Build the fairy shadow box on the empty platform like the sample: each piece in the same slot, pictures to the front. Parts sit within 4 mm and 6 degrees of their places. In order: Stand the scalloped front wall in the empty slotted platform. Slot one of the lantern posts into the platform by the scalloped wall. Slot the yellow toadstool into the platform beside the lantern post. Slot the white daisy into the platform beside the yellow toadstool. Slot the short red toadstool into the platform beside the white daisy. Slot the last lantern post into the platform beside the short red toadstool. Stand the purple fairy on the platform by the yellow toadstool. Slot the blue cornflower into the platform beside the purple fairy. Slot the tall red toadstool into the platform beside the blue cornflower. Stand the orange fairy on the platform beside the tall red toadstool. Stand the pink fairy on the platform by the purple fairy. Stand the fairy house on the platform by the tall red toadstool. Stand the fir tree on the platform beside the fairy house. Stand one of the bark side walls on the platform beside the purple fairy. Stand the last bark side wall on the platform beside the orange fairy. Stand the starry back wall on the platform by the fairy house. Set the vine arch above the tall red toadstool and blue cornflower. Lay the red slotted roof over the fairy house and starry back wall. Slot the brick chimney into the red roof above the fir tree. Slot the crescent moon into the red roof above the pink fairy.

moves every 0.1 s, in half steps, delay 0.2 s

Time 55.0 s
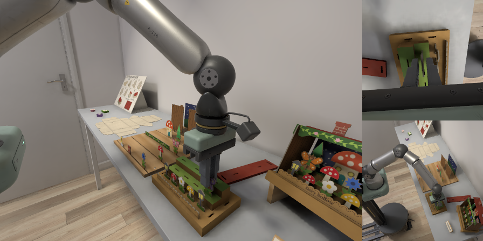C518 R515566328500600500420500440013e446456354

R499496502
R500476500
R500452500
R500428500
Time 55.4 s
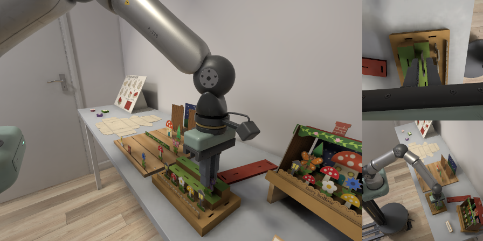C518 R515564329500600500420500440013e445454354

R495418503
R469440524
R443472549500500500509
R429496559
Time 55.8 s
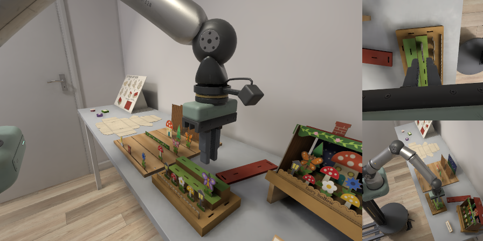C518 R512549331500600500420500440013e437446355

R426510561
R426516563
R424516562
R424514560
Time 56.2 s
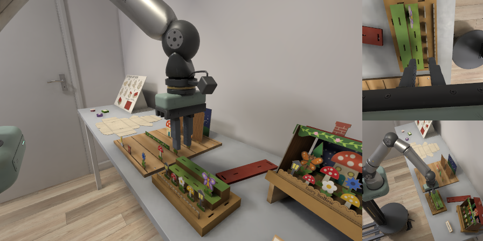C518 R496550345501600500420500440022e426437362

R426516563
R426520561
R430528557e466490527
R440546550e487504529
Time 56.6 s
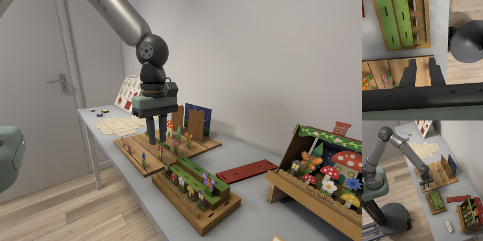C518 R479554358501600500420500440022e415432366

R454562538e509518526
R475566519e526526519
R491560508e536530513
R497546501e532526506
